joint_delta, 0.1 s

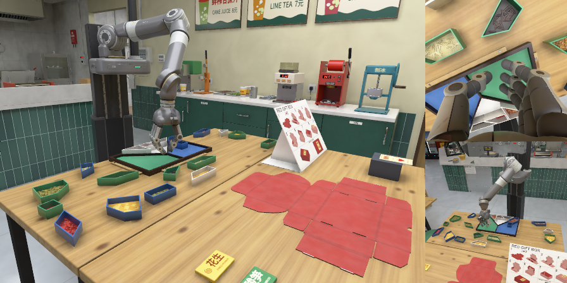R joints -41 76 -46 95 56 53 45, 607 45 93, -2 -6 -100, -14 -99 6, 16, tips 0 -20 176, 30 19 178, 0 19 178, -30 19 179. Torso joints 977. Base. Camera 1636 -418 448, -79 54 -28, 56 83 2

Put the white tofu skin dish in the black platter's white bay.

R503568440377475608731500t500500500i500500500m500500500r500500500 B500500500
